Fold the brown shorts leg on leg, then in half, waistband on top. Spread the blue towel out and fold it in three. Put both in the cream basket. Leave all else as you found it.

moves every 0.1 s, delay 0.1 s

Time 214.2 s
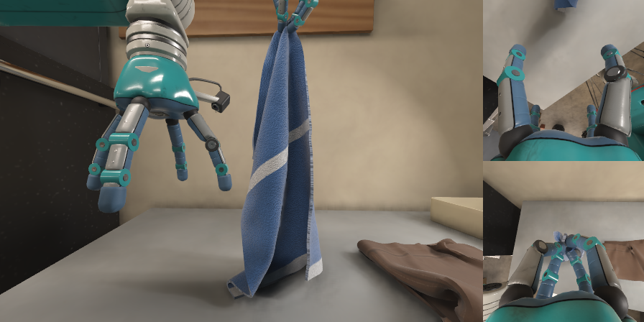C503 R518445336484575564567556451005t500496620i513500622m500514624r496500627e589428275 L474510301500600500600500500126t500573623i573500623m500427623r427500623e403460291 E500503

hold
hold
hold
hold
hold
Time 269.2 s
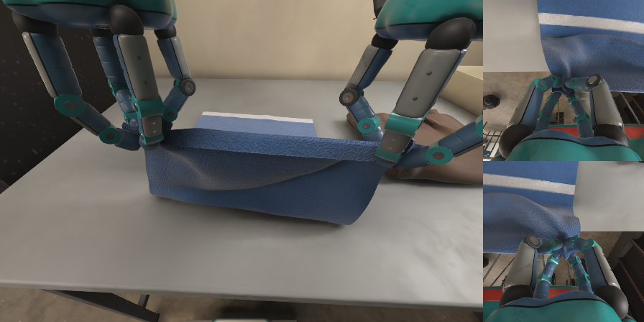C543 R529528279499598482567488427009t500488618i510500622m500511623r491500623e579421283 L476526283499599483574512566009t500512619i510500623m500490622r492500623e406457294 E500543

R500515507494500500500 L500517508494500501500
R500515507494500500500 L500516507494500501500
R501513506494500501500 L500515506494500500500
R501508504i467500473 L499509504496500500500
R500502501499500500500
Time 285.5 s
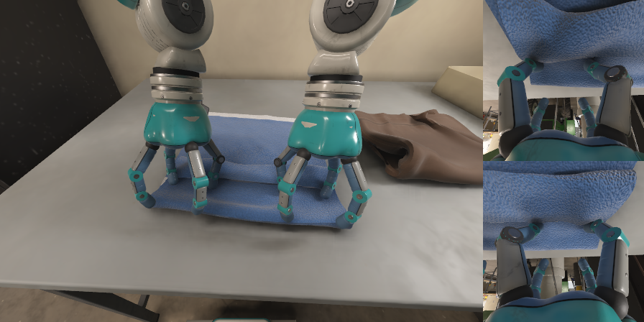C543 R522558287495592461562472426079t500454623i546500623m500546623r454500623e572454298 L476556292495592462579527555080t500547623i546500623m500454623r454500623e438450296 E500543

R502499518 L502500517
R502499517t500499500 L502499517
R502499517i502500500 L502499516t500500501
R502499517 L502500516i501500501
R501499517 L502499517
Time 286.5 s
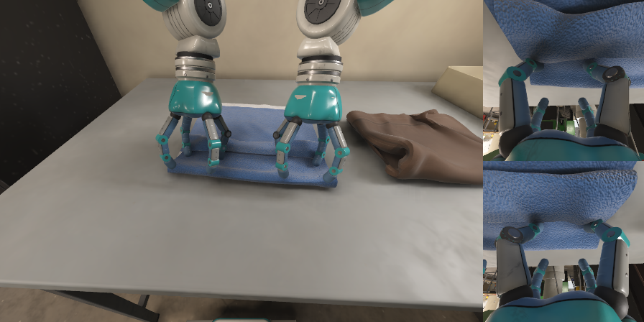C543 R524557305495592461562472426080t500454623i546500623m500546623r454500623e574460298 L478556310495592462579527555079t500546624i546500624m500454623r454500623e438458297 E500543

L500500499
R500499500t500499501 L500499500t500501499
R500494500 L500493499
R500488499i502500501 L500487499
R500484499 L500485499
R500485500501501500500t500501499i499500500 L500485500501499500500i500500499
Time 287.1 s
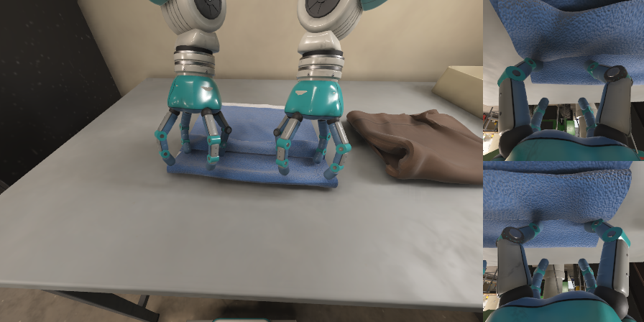C543 R524555305495592461562472426081t500453624i548500623m500546623r454500623e574459298 L478554310495592462579527555080t500547623i547500623m500454623r454500623e438456297 E500543

R502490504503506499500 L499489504503494501500i499500500
R505494508505512497500 L498494508506489502500e501489498
R506496510506514496500 L498497510507486502500e502488497
R505497510507514496500 L498497510507485502500e500491498
R505497510507514496500 L497497509508486502500e495493499
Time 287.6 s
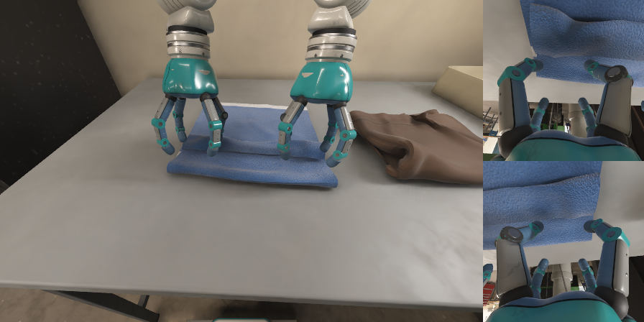C543 R526551308493595468549475416080t500454623i547500623m500546623r454500623e576452297 L478549313498595468569524568080t500547623i547500623m500454623r454500623e438450296 E500543

R505496510506515496500 L497496509508486502500e495493499
R506496511506515496500 L498496510507486502500e498494499
R506497510507514496500 L498497510507486502500e499495499
R505497510507514496500 L498497510508485502500e498495499
R505496510507514496500 L498496509508485502500e500493498
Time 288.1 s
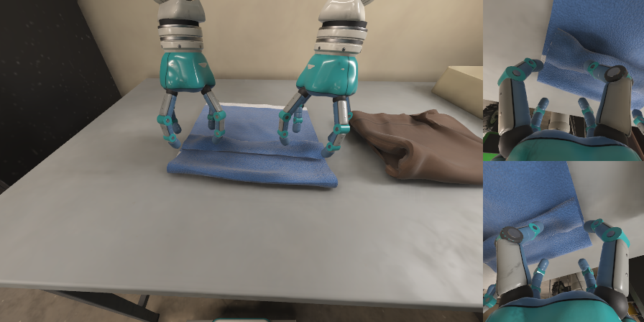C543 R529550315494598483522484404080t500454623i547500623m500546623r454500623e574446296 L476548319501598481547516587080t500547623i547500623m500454623r454500623e436446295 E500543

R505496510507514496500 L498496509508486502500e502493498
R505497510507514496500 L498497509508486502500e502496499
R505497511506514496500e494494498 L498497509507486502500e501497499
R505497510506513497500e499498499 L498497509507487502500e502497499
R504497506504508498500e500498499 L500497506504492501500e502498499
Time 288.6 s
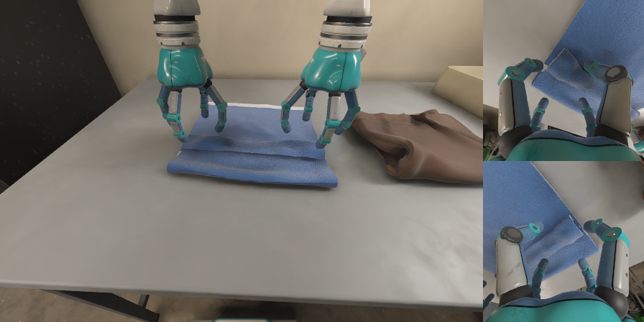C543 R532549322499600496494496400080t500454623i547500623m500546623r454500623e570440294 L475547325500600496520504598080t500547623i547500623m500454623r454500623e436443294 E500543

Le501500500
hold
R499499499500500500500
L500499499m500499501r499500500
Lt500503502i508500500m500495502r493500501
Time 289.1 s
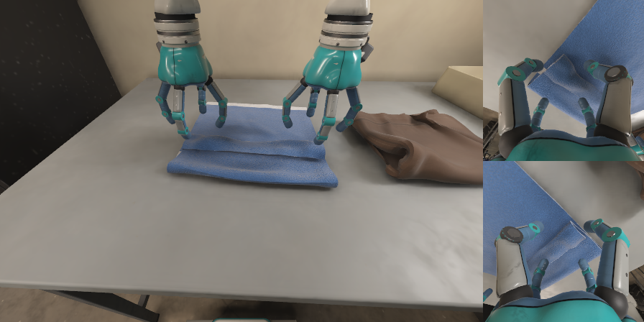C543 R532548323500600500487500401080t500454623i547500623m500546623r454500623e569440294 L475547327500600500513500599080t500547623i547500623m500454623r454500623e436442294 E500543

Lt500512502i520500499m500487502r478500499
Lt500520501i539500492m500480501r460500492
Lt500520499i535500490m500479499r463500489
Lt500512499i527500488r475500488
Lt500508498i516500490r489500493
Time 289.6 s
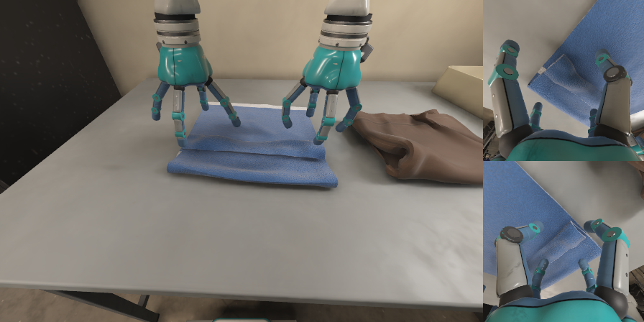C543 R532548323500600500487500401080t500454623i547500623m500546623r454500623e569440294 L475547327500600499513501599123t500568624i584500617m500431624r415500617e436442294 E500543

Lt500504499r491500493
Lt500502500i505500496
hold
Rt500496501i507500501m500504501r493500501 Lt500499500r499500499
Rt500487502i521500499m500513502r478500499
Rt500479501i535500494m500521501r460500492
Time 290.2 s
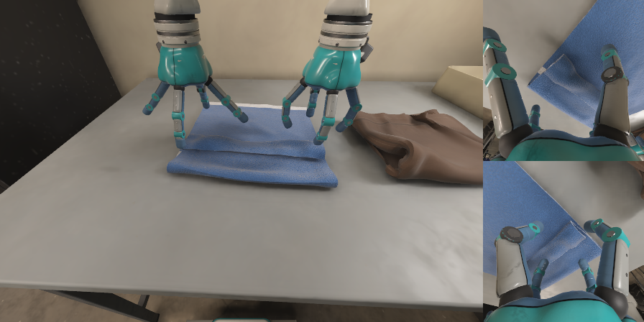C543 R532548323500600500487500401081t500453623i548500623m500547623r452500623e569440294 L475547327500600499513501599126t500573623i596500609m500427623r404500609e436442294 E500543

Rt500480500i540500486m500521499r460500486
Rt500488499i525500490m500515498r474500488
Rt500492498i514500492r487500491
Rt500496499i507500494m500503499r493500494
Rt500499500i505500496
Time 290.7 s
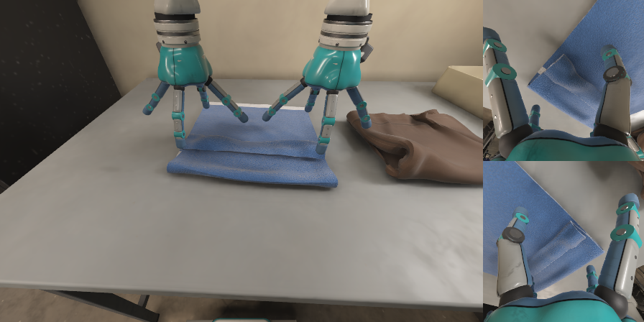C543 R532548323500600500487500401126t500429624i591500613m500572623r408500612e569440294 L475547327500600499513501599126t500573623i596500609m500427623r404500609e436442294 E500543

Rt500505500m500496500r497500498 Lt500495500m500504500
R500500498t500513500m500488500 L500500499t500487500m500512500
R500501498m500488500e505504501 L500501498
R499502498t500510499i501500499m500489499e506507502 L500501498t500490500m500510499
R499501498t500507500m500490500e503506502 L500501499t500494500m500510499
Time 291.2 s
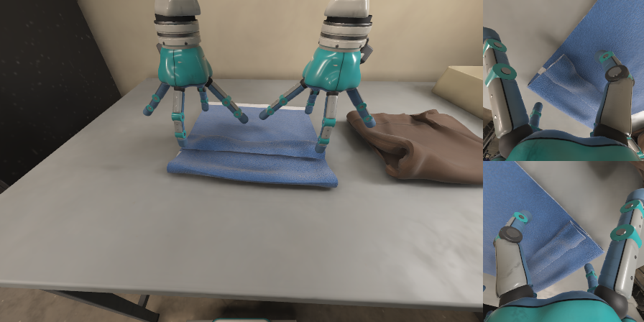C543 R532549323500600500487500401112t500437624i596500609m500562624r403500608e570440294 L475547327500600499513501599111t500562623i596500609m500437624r404500609e436443294 E500543

R499501498t500506500m500489500e501503501 L500501499t500495500m500511500
R499501498t500505500m500488500 L500501498t500495500m500512500
R500501498t500506500m500489500 L500501498t500494500m500512500
R500501498t500507500m500488500 L500501499t500493500m500512500
R499501498t500508500m500489500 L500501499t500492500m500506500
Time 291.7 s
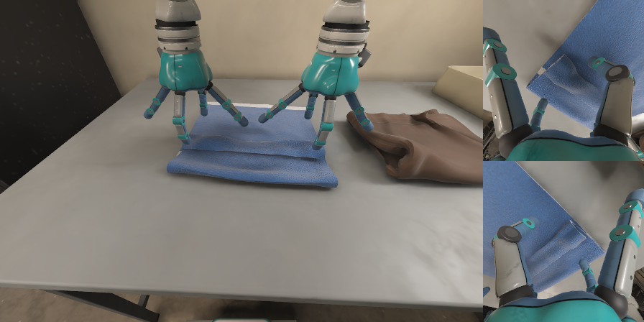C543 R532550322500600500487500401086t500447623i595500610m500547623r403500608e571442295 L475549326500600500513501599086t500553623i596500609m500453623r404500609e437443294 E500543

R499501498t500508500m500495500 L500501499t500492500m500505500
R499501498t500508500m500496500 L500501498t500493500m500504500
R499501498t500509500 L501501498
R499501498t500505500 L500502498t500495500
R500501498t500502500 L500502499t500498499m500504499
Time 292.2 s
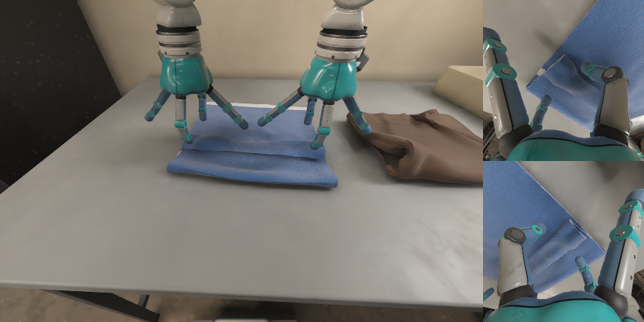C543 R531552322500600500487500401065t500459623i595500610m500537623r403500608e570443295 L475550326500600499514501599067t500542623i596500609m500462623r404500609e437444294 E500543

R500502498t500504499i501500499m500493498r501500501 L500501499t500491498i499500501m500514497r502500502
R499502498t500502500i502500498m500499500r501500500 L500501499t500497500i500500499m500504500r500500499
R499501498m500501500 L500501498t500499501m500497501
R500501498r499500499 L500501498t500502501
R500501497r497500497 L500501498i503500497r497500497
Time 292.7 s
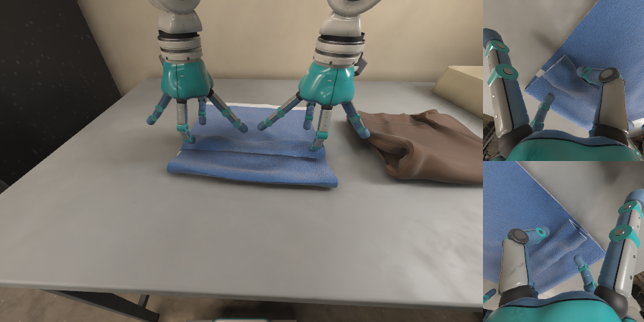C543 R531553321500600500487500401057t500464623i595500610m500535623r406500610e569443295 L475552326500600499513501599055t500536623i594500610m500468623r406500610e437445295 E500543

R499501498r497500497 L500502499i503500497r497500497
R499503499r497500497 L500503499
R500505499r498500498 L500504499m500499500e498506502
R500505499r498500498 L500505499e496509503
R500505499e504508502 L500505499e496508502
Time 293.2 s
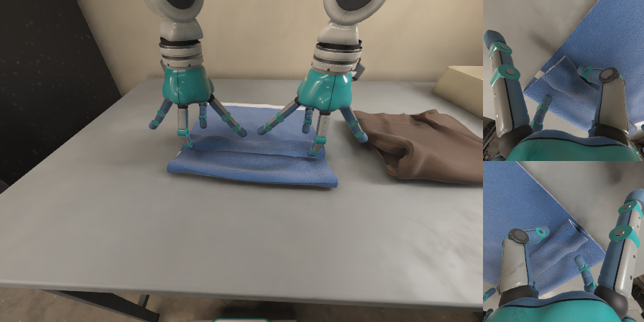C543 R531556321500600500487500401059t500464623i595500610m500536623r406500611e568445296 L475554326500600499513501599060t500537623i593500612m500463623r407500611e437447295 E500543

R500505499e506510502 L500505499e499507502
R501505500r498500498e504509502 L501505500e501505501
R500505499e501507502 L500506499e502506501
R499505499r498500498 L500505499e502505501
R499503499r498500498 L500502499e500504501
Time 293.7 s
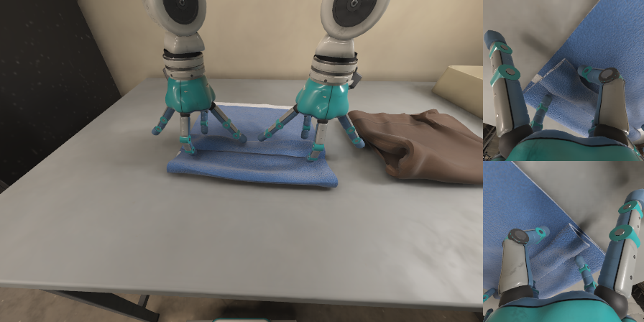C543 R531559321500600500487500401059t500464623i595500610m500536623r407500612e570449297 L475558326500600499513501599061t500537623i593500612m500463623r407500611e437451296 E500543

Rr498500498 Le500503501
Rr498500498
Rr498500498
L500499499501500500500
hold
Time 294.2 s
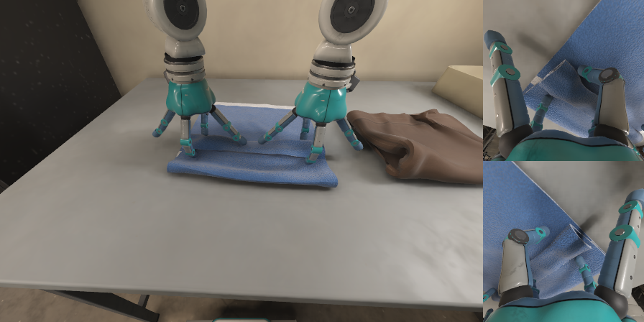C543 R531560321500600500487500401059t500464623i595500610m500536623r409500613e569450297 L475558326500600499513501599061t500537623i593500612m500463623r407500611e437451296 E500543

Rt500509500i501500499m500492500r494500495 L500498500t500492500m500509500r497500497
R501499500t500512500m500488500 L500498502t500488500m500512500
R501499501t500512500m500488500r494500495 L500499503t500488500m500512500
R500499502t500504499i501500499m500494499r497500497 L501499502499500500500t500490497i502500498m500515495r498500498
R500498502497500501500t500513495i499500500m500481493r501500500 L501498502497500501500t500481491i500500499m500529486r501500500
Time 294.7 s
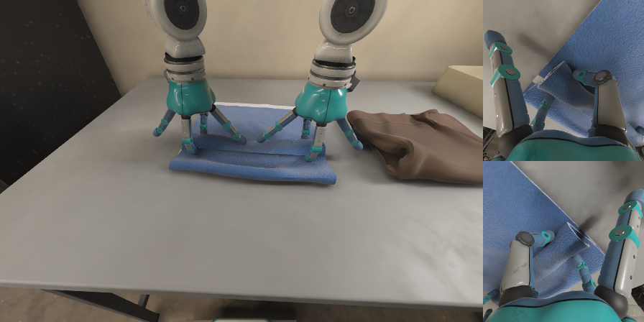C543 R531560321500600500487500401040t500474623i595500610m500528623r405500610e570450297 L475558327500600500513500599042t500527623i593500612m500472624r407500612e437452296 E500543

R500496503492500501500t500521489i497500503m500470484r504500503 L500496503493500502500t500477488i497500502m500532481r503500502
R500495504489500501500t500521489i495500504m500472484r505500504 L501496503489500502500t500485493i496500503m500520489r504500503
R500495504488500502500t500510496i495500504m500487494r505500504 L501495504488500501500t500496500i497500502m500505499r503500502
R501494503487500502500t500502501i495500504m500498500r505500504 L500494504487500501500t500500502i498500501m500501502r502500501
R501494503486500502500t500499503i495500503m500501503r506500504 L501494504487500502500t500501502m500499503
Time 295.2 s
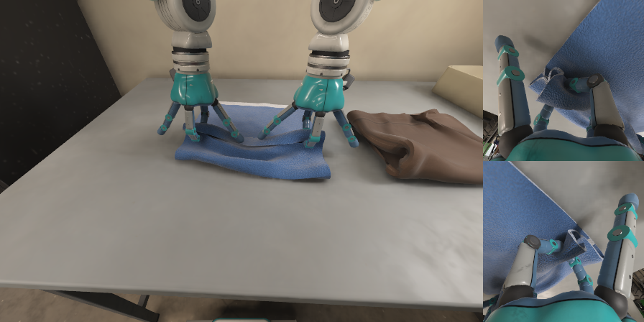C543 R531559323498599485487485402004t500490617i590500614m500507615r409500613e574457298 L476557328497599485513515598006t500511618i586500617m500492616r414500617e436459297 E500543

R500495502489500502500t500498502m500502503r506500504 L501496502490500502500t500499501i501500499r499500499
Rt500500502m500501503r506500504 Lt500499501i504500498m500500502r496500498
Ri498500501m500501503r506500503 Lt500500501i506500496m500499502r494500496
Rt500500501m500502502r502500501 Lt500501501i507500495m500498502r493500495
R500499500t500500501i501500499r498500498 Lt500501501i506500495r493500495
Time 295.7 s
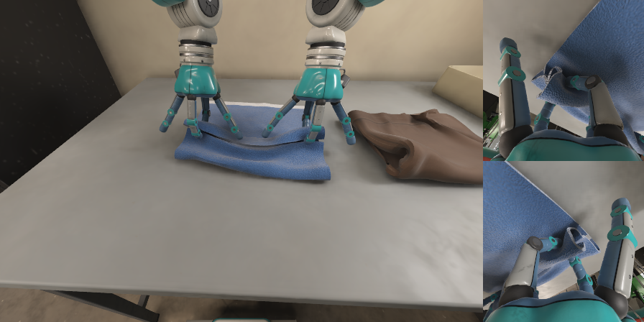C543 R531557323496595470487470406008t500489621i584500618m500510620r417500618e575463299 L476556329495596471513529595010t500513621i584500618m500489620r416500618e438466298 E500543

Ri504500497m500502501r494500496 Lm500498501r496500497
Rt500499501i506500496r493500496 Lt500501501m500498501r497500498
Ri506500496m500502501r493500496 L500498499i502500498r497500497
Ri505500496r494500496 Li503500498r497500497
Ri504500497r496500497 Li503500498r497500497
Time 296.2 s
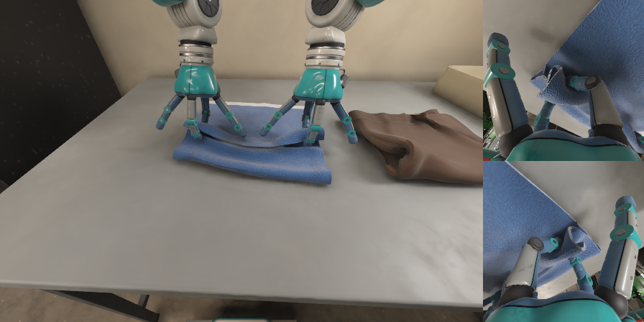C543 R531557324496595470487470406011t500488622i588500615m500512622r411500614e575463299 L476556329495596471513529595015t500514623i590500613m500486622r409500613e438466298 E500543

Ri503500497 Li503500498
Ri503500498r498500498 Lr495500496
L500499500t500501500i501500499m500498500r496500497
Ri502500499r498500499 L501499503t500505501i501500499m500494501
L502499504499500500500t500511501i502500498m500489501r497500497
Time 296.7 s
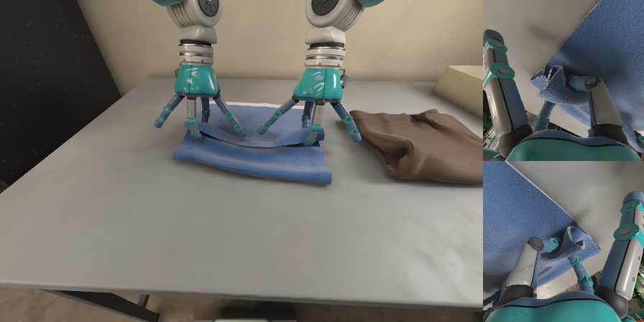C543 R531557324496595470487470406012t500488623i594500611m500513622r407500611e575463299 L476556329495596471513529595016t500515623i593500611m500486622r408500612e438466298 E500543

L502498503t500512500i503500498m500488500r497500497
Ri501500499 L502498502m500491500
Rm500501501 L502497502
Rr499500499 L502497501
L502496502
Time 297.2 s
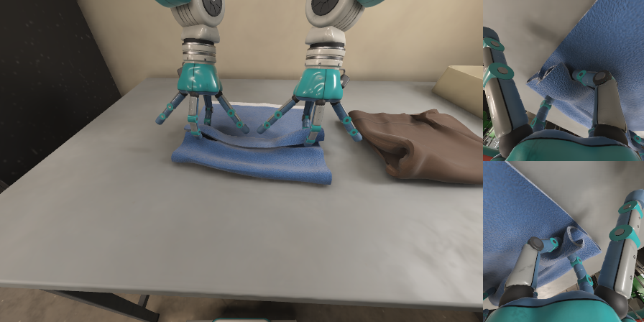C543 R531557324496595470487470406013t500488623i595500610m500514622r406500610e575463299 L477555331495595470513530595041t500528623i597500608m500473623r407500611e440469297 E500543

L502496502
L502496502
L502497502
hold
hold
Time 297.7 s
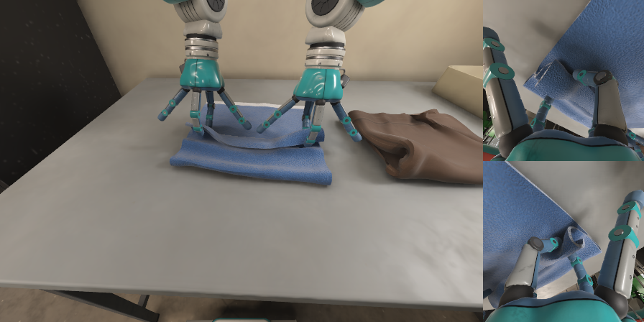C543 R531557324496595470487470406013t500488623i594500611m500514623r405500609e575463299 L478554333495595470513530595042t500528623i596500608m500472623r407500611e442469297 E500543

hold
hold
L500497499506500499500t500495500m500505500
L500495498511500498500
L500494497513500498500t500495500
L500495497513500498500t500495500m500505500
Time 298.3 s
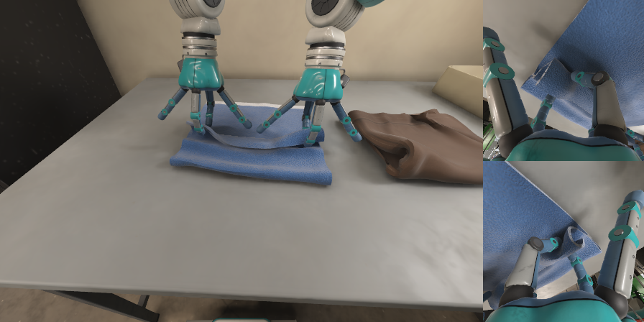C543 R531557324496595470487470406013t500488623i594500611m500514623r405500609e575463299 L478553333497598481513519597035t500524623i596500608m500476623r407500611e439464297 E500543

L500495498511500498500t500495500m500505500
L499496499509500499500t500495500m500505500
L500497499507500499500t500495500m500505500
L500498499505500499500t500495500m500505500
L500498499t500495500m500505500
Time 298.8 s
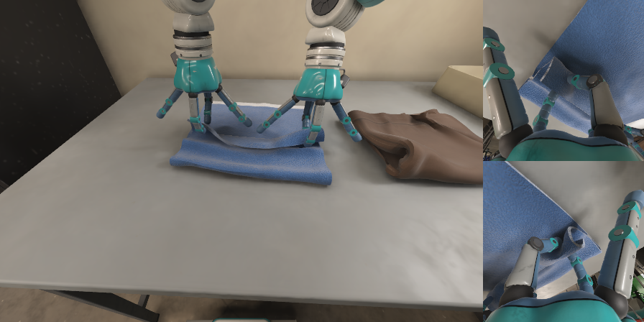C543 R531557324496595470487470406013t500488623i594500611m500514623r405500609e575463299 L478552333500600499513501599021t500516623i596500608m500482623r407500611e437453297 E500543

Lt500495500m500505500
Lt500495500m500505500
Lt500495500m500505500
Lt500495500m500506500
Lt500495500m500506500
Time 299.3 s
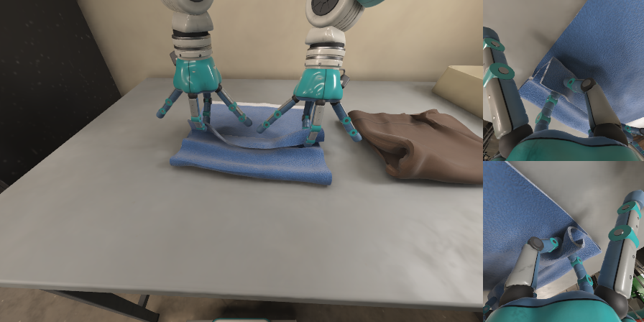C543 R531557324496595470487470406013t500488623i594500611m500514623r405500609e575463299 L478552333500600500513500599007t500509623i596500608m500489624r407500611e437452296 E500543

Lt500495500m500506500
Lt500494500m500507500
Lt500493499m500509501
Lm500510499
Lt500485491i499500501m500522488r498500498
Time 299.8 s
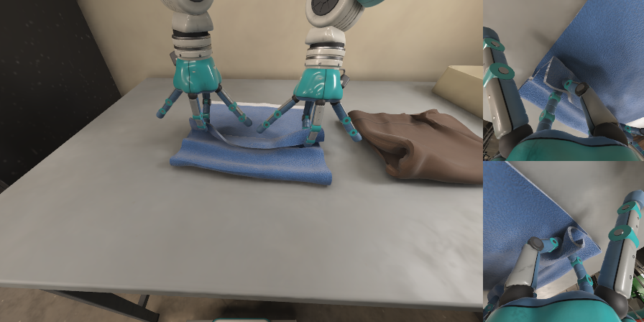C543 R531557324496595470487470406013t500488623i594500611m500514623r405500609e575463299 L478552333500600500513500599002t500506626i596500608m500491628r407500611e437452296 E500543

Lt500476483i496500503m500539473r501500501
Lt500469476i495500505m500547461r504500503
Li495500504r505500504
R500497498t500502499m500496498 L500497498i495500504r505500504
R500492496503500499500t500509495i500500499m500486492r503500502 L499490495i495500504r505500504
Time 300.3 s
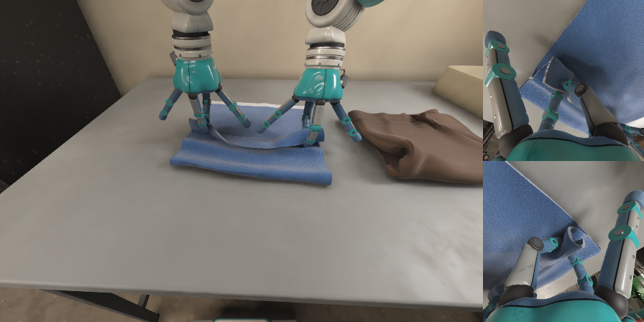C543 R531557323496595470487470406013t500488623i594500611m500514623r405500609e575463299 L478552333500600500513500599000t500505625i591500613m500493628r411500614e437452296 E500543

R500487494506500499500t500517489i498500502m500475483r505500504 L498482492i495500504
R500484492507500499500t500520485i496500503m500471477r505500504 L499479490i494500504
R500484492506500499500t500518487i495500504m500474479r505500504 L499479489
R500484493506500499500i495500504r505500504 L499479490i498500501
R499484492507500499500i495500504r506500504 L499480490i497500502
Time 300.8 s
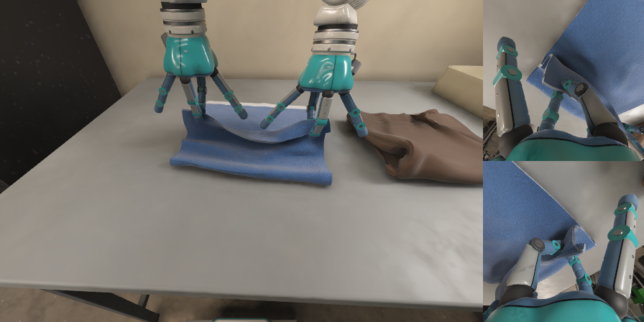C543 R531551321498598480487480403002t500493620i589500614m500508620r411500614e577453297 L477543328500600500513500599000t500505625i584500618m500493628r415500617e435444294 E500543

R500484492507500499500r506500504 L498480490i497500502
R500484491506500499500r506500504 L498479489
R499481488505500499500r506500503 L499476487501500500500i499500500
R499477484505500499500 L499474484
R499474482505500499500r503500502 L498473482501500500500
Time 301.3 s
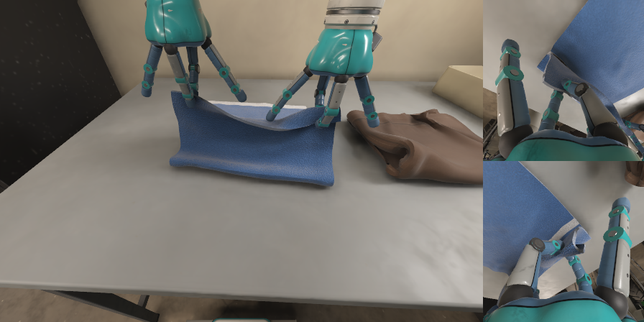C543 R531542316499600492487492401002t500493620i585500617m500508619r419500620e577440293 L477532322500600501513499599000t500505625i581500620m500493628r415500617e432433290 E500543

R499474481505500499500r504500502 L497473482502500500500i497500501
R499475482505500500500 L497473482i496500502
R499475482504500499500r501500500 L497473482501500500500i496500502e496475483
R498474482504500499500r501500500 L498474483501500500500i496500502e496476483
R498475482505500499500r501500500 L498474483502500500500e494479483
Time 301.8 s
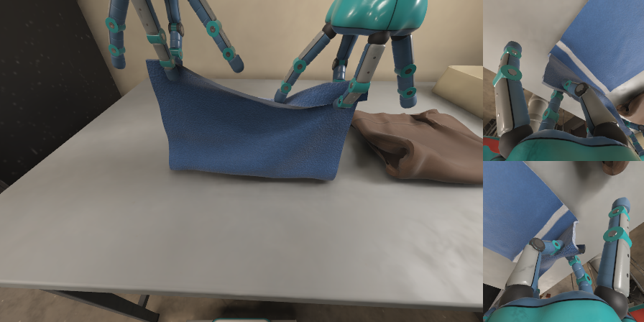C543 R530528306500600501487501401002t500493620i585500618m500507619r423500621e577425286 L475518313500600504514496599000t500505625i577500621m500493628r415500617e429419282 E500543

R499477483504500499500 L498475483502500500500
R499478484503500500500 L497477484502500500500
R498479484502500500500e499481484 L498479485502500500500
R498480484502500499500 L498479485502500500500
R498479484502500499500 L497478485503500500500
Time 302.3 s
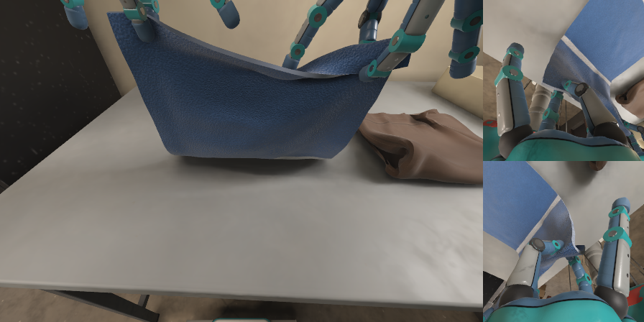C543 R529516298501600508487508401002t500493620i585500618m500507619r424500622e577413277 L474505304500600508514492599000t500505625i575500622m500493628r415500617e425408273 E500543

R498479485502500500500 L497478485503500499500
R499479485503500500500 L498478485502500499500
R499479484503500499500 L498479485502499500500
R498479484502500499500 L498479484503500500500
R498481486502500500500 L498480485e489491484
